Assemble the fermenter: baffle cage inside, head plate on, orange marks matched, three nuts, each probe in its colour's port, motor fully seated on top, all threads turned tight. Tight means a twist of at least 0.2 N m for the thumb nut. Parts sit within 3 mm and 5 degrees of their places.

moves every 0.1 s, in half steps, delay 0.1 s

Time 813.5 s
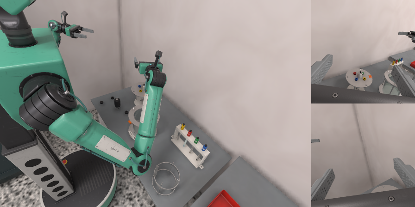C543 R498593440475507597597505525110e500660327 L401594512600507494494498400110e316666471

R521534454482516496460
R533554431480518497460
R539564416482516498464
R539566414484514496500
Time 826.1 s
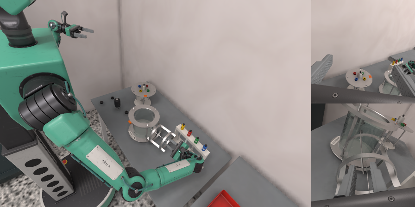C543 R542697381437524574553444564005e494660303 L401594512600507494494498400110e316666471

hold
hold
hold
R511490487
R521482476
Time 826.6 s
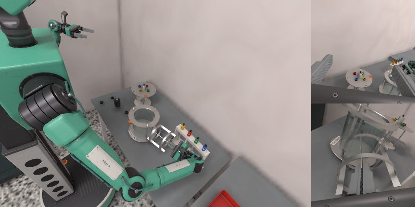C543 R542697380436524573553445564002e495660303 L401594512600507494494498400110e316666471

R524472470498498493500
R513466475496496488500
R503454480493492478500e503486469
R495446483491490471500
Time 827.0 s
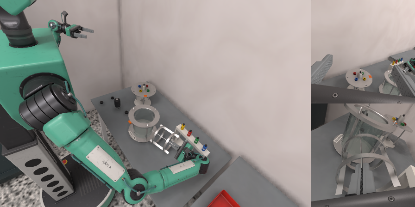C543 R546692376437530571548443567002e497657301 L401594512600507494494498400110e316666471

R493442485491488467500
R495440485489488466500
R495440483487488466500
R493440483489488466500
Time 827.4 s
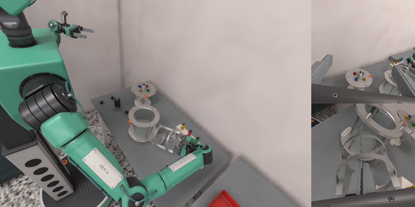C543 R545680373441552562528440575002e497653291 L401594512600507494494498400110e316666471

R495440485489488466500
R495440485489488466500
R495440485489488466500
R494442487489486466500
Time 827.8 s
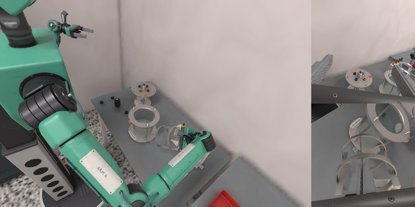C543 R544669369452571552506444583002e499645283 L401594512600507494494498400110e316666471

R493444489489486466500
R490448492489488466500e509472486
R489448496489488464500
R487452500489488466500
